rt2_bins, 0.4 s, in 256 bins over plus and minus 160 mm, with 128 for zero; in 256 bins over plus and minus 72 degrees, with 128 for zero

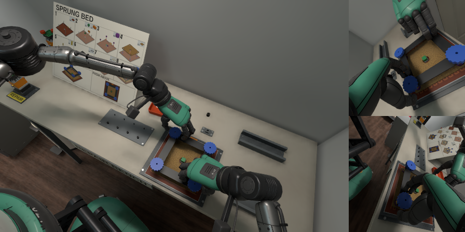R 412 -187 57, 0 0 -100, -6 100 0, 49, tips 15 15 124, 24 79 125, 6 79 125, -10 40 66, -22 39 59. L 507 -33 56, 2 -1 -100, -26 97 -2, 50, tips 16 -14 124, 24 -79 125, 6 -79 125, -10 -40 66, -21 -39 59. Base. Camera 257 -211 603, 45 34 -83, 65 -76 4

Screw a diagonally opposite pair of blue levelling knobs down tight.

0 129 128 128 128 128 128 160 128 134 128 128 122 128 128 121 128 128 128 128 128 128 128 128 128 128 128 128 128 123 128 128 128 128 128 128 128 128 128 128 128 128 128 128 128 128 128 128
